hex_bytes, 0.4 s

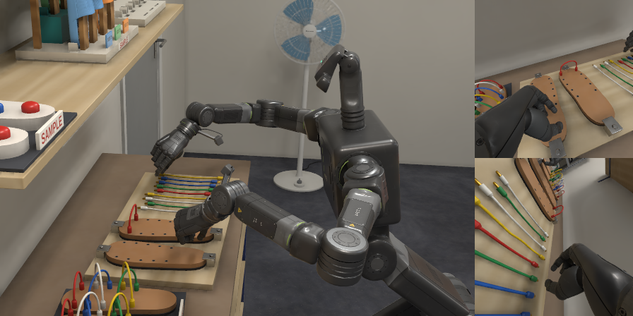R -217 833 1971, -49 87 5, -33 -13 -94, 9, tips 15 30 124, 15 65 125, 6 44 75, -10 40 66, -21 39 60. L -89 824 1534, 5 88 47, 100 0 -10, 10, tips 15 -29 125, 15 -64 125, 7 -43 74, -10 -41 66, -22 -39 60. Base. Camera 911, 1 37 93, 100 -3 0

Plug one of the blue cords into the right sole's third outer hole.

81465B8947DB67D553E5A800800800800800800800800800800800800800800800800800800800800800E64800800800800800800800800800800800800800800800800800800
